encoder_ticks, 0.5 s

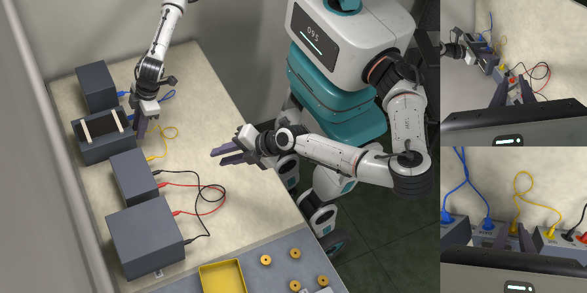R joints 85 32 -103 77 77 -64 54, 605 -203 54, 26 -2 -97, 7 100 0, 26. L joints 110 52 -125 127 -124 28 -46, 467 79 179, 45 -55 -71, -45 54 -71, 30. Torso joints 396. Base. Camera 874 779 1354, -29 -50 -81, -88 48 2
3012,2412,875,2921,2919,1319,2664,26,3299,2644,625,3495,643,2371,1526,30,396,0,0,2048

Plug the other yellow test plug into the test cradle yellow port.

3061,2462,891,3037,2923,1254,2714,50,3299,2644,625,3495,643,2371,1526,30,396,0,0,2048
